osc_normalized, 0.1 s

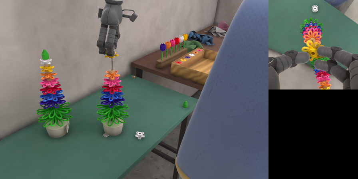R 579 94 362, 4 9 -100, -62 78 4, 11, tips 0 -19 159, 15 17 161, -15 12 159. Camera -119 553 674, 67 -56 -49, -63 -78 3

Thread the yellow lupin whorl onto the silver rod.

[0.000, -0.002, -0.001, 0.000, 0.000, 0.000, 1.00, 0.000, 0.000, 0.000, 0.000, 0.000, 0.000, 0.000, 0.000, 0.000]
